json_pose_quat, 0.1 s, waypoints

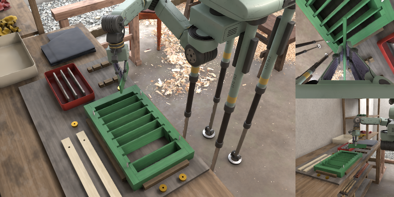R 569 -116 157, 1 21 -98, 79 -60 -12, 7. Base. Camera 1007 747 981, -39 -59 -71, -83 56 0
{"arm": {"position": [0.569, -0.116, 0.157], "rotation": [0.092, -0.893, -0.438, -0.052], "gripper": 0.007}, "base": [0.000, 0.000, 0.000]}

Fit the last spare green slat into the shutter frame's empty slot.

{"arm": {"position": [0.590, -0.061, 0.157], "rotation": [0.128, -0.926, -0.350, -0.061], "gripper": 0.000}}
